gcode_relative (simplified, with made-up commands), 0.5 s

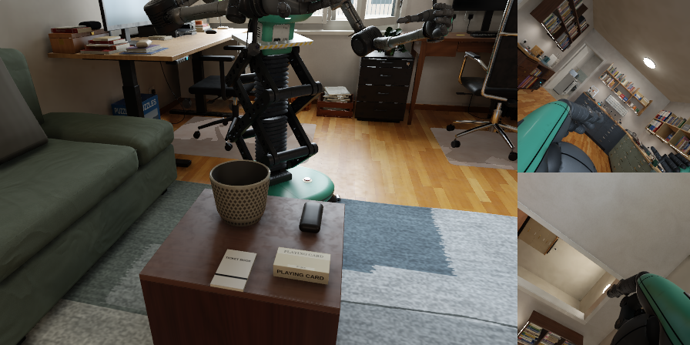R 654 -358 1056, 96 -29 6, 28 95 10, 72, tips 15 -12 123, 15 105 124, 6 44 74, -10 40 66, -22 39 60. L 602 54 1018, -9 -99 5, -96 8 -28, 96, tips 15 12 123, 21 -106 124, 4 -106 125, -13 -107 122, -28 -104 102. Camera 1264 -852 1071, -77 46 -45, 52 85 -1

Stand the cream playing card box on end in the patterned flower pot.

T1 G91 G1 X16.4 Y-115.1 Z-71.4 A52.1 B12.5 C-29.8 S71.4
